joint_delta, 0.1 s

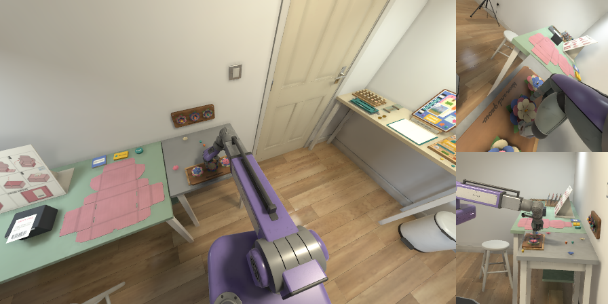R joints -8 81 93 37 -87 -100, 570 180 50, 0 0 -100, -24 97 0, 28, tips 15 12 122, 15 75 123, 6 35 84, -8 31 77, -18 32 68. Torso joints 641. Base. Camera 32 160 816, 63 -10 -77, -15 -99 0

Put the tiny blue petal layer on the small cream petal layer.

R500503499500497502506t500498499i500507500m500501501r500500500l500501502 B500500500
